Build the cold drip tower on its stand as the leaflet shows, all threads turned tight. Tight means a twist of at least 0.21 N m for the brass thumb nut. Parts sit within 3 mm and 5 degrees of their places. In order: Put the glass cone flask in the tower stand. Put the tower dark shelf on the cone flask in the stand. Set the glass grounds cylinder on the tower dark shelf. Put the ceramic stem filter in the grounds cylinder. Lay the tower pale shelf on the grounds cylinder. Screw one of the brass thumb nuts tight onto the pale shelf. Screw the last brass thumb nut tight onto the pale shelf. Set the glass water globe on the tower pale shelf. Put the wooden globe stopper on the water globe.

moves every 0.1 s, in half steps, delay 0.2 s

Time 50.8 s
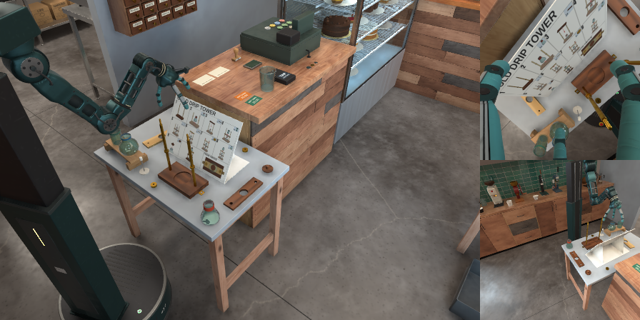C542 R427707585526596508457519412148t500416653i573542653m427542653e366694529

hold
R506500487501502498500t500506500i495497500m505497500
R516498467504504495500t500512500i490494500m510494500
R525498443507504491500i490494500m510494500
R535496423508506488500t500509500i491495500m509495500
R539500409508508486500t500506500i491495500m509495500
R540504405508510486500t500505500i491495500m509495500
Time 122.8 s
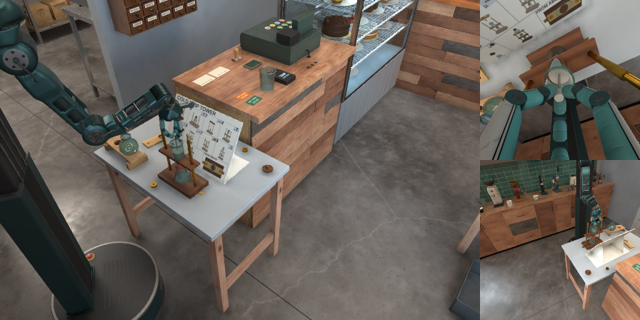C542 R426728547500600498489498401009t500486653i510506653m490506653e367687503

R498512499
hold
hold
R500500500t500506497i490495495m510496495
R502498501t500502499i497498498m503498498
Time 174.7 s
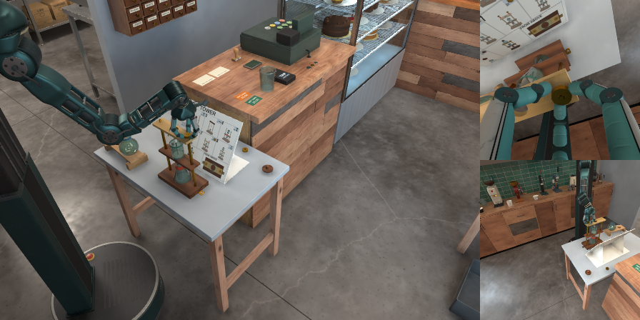C542 R442716534500600500499500400028t500477652i520512652m482510651e383685501

R503498503500482500500m504498499
Rm503498499
hold
Rt500502501i501501501m501499500
R504500501t500504501m499500501
Rt500504500
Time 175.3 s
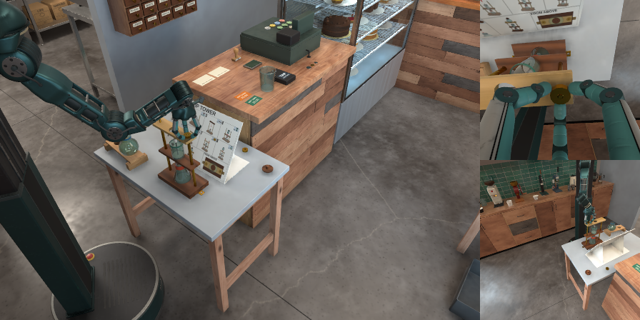C542 R442716534500600500526500404028t500477652i520511652m482510652e387682501

Rt500506500
Rt500506497i492495497m509495496
Rt500517491i478487488m523487487
Rt500526484i468481477m534480475
Rt500522487i475485483m529483480
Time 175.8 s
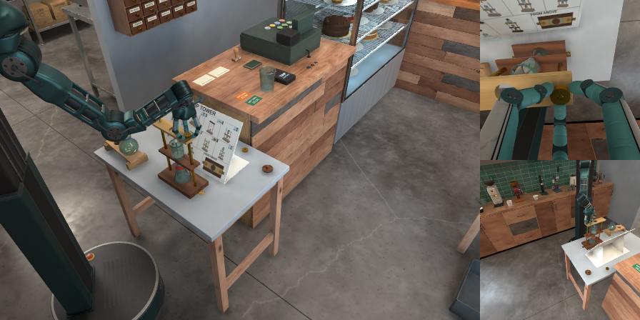C542 R442716534500600500526500404026t500481653i520512652m481511653e387682502

R500500500500504500500t500520489i478487486m526485483
R500498500500526500500t500521488i477487485m527484482
R500498500500550500500t500520490i478488487m526485484
R500500500500564500500
R500500500501566498500i478488487
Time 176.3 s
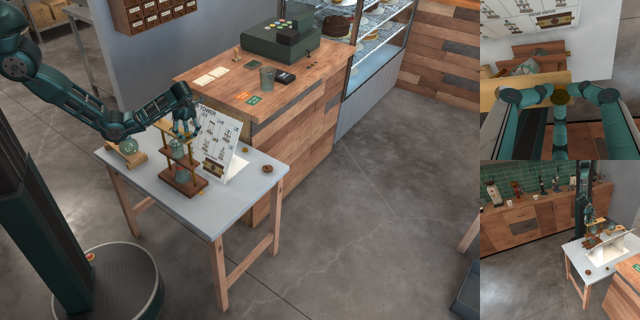C542 R442716534500600500519500402022t500481652i517510651m483510652e386683501

R500498500501566498500
R500500500500566500500t500523487i475486484m529483480
R501500502500566500500t500526485i472484481m531481477
R500498500500564500500t500528483i469483478m534480473
R502498501500550500500m534480473
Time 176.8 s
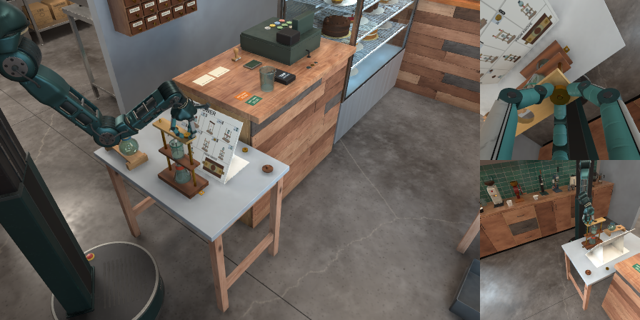C542 R442716534500600500461500408022t500481652i517510651m483510652e379687501

R502498501498534499500
R501498498498524499500i468482477m533480475
R501498496501522498500
R501498496500524500500
R501498496500522500500t500525485i466482476m532481475
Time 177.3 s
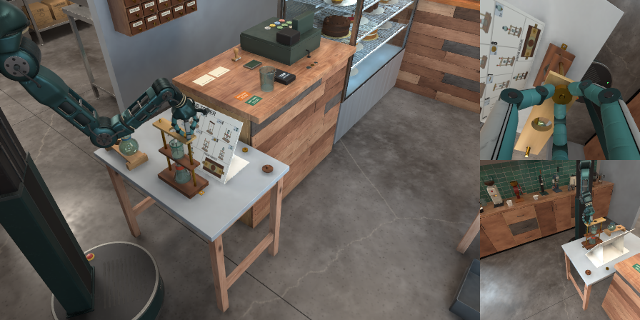C542 R442716534500600500429500430021t500483651i519511652m484509651e375689502

R501498496500514500500
hold
hold
R501500498500500500500
hold
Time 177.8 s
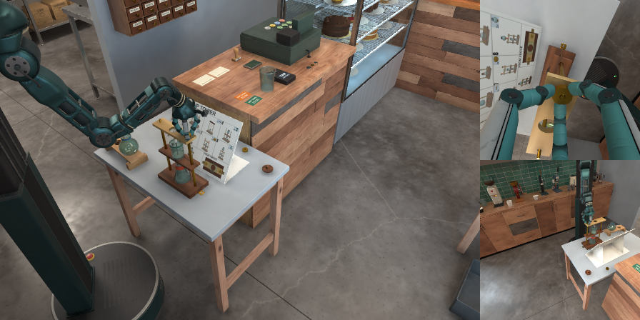C542 R443716534500600500420500439021t500484651i519511652m484509651e374689502

hold
Ri466482475
Ri466482475m532482475
Rt500514493i479489489m519489489
R501498496t500501499i498499499m502499499
R501496496t500499500i501500500m499500500
Rt500499500m499501500
R499490498t500499500i501501500m499500500
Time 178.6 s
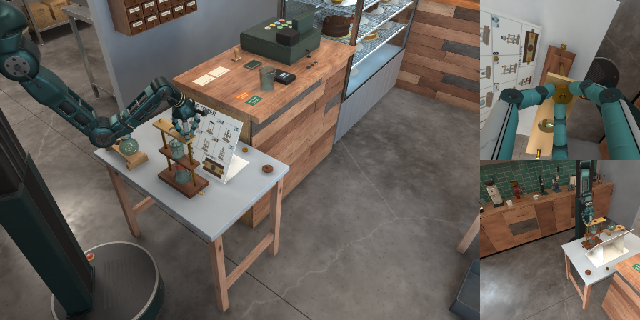C542 R443716534500600500421500439023t500483652i520511652m483510652e374689503

R499478498t500498500i502501500m499500500
R498466501500498500500t500490500i507504500m494504500
R495462509500496500500t500488500m492505500
R491462524500490500500i504503500
R483466543500482500500
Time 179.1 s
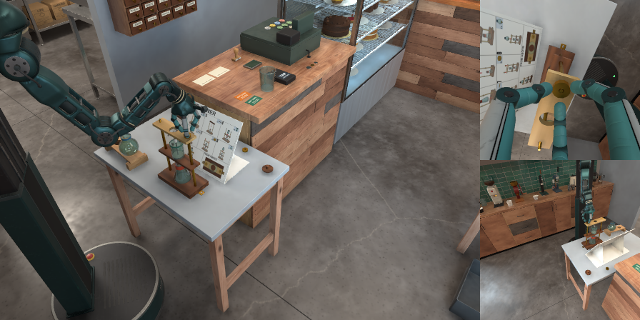C542 R443711534501600500421501439034t500476652i524514652m479512652e375689503

R476470562498474499500
R469478578494468498500
R464488588491466502500
R459500592489468509500
R456510589487472515500
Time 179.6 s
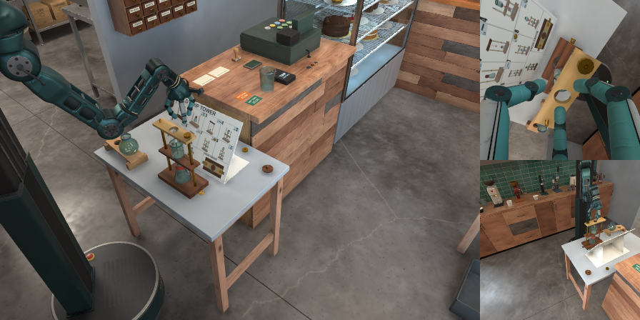C542 R437703549502600498435499424045t500469652i527515652m473515652e378686510

R455520585489474518500
R459524571491478518500t500500501
R466520553494484515500
R478512533497492510500
R490504514501496504500
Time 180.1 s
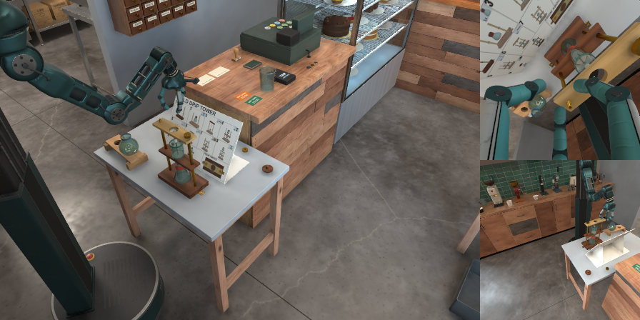C542 R425707570490598486456483412045t500468652i527515652m473515652e380679524

hold
hold
hold
B500500498
B500500492
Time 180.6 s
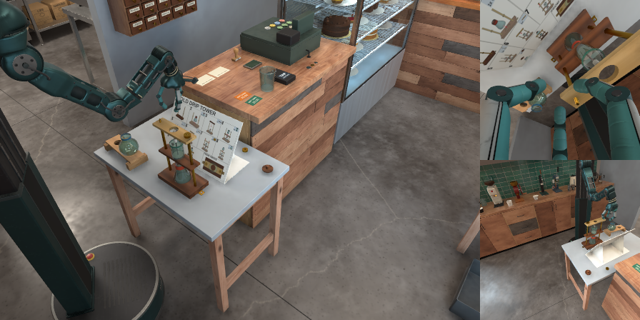C542 R423708573487598485460481410045t500469653i527515652m473515652e380678526

B500500483
B500500472
R501500496 B500500462
B500500453
R503500497 B500500446
